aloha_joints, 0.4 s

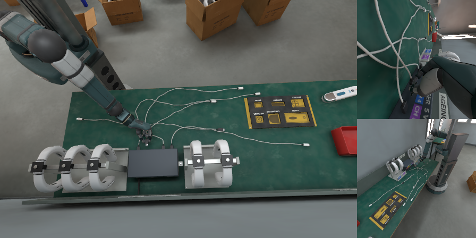R joints -87 67 102 -43 -56, 107 607 46, 52 44 -73, -63 78 2, 5, tips 14 33 124, 16 60 126, 7 45 62. Torso joints 716. Base. Camera 174 892 989, -26 -21 -94, -55 83 -3
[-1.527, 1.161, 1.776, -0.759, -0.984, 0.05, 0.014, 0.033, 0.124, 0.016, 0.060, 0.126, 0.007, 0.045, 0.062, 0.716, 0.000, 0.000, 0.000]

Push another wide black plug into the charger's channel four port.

[-1.508, 1.194, 1.724, -0.748, -0.982, 0.00, 0.015, 0.042, 0.122, 0.017, 0.050, 0.123, 0.007, 0.044, 0.063, 0.716, 0.000, 0.000, 0.000]
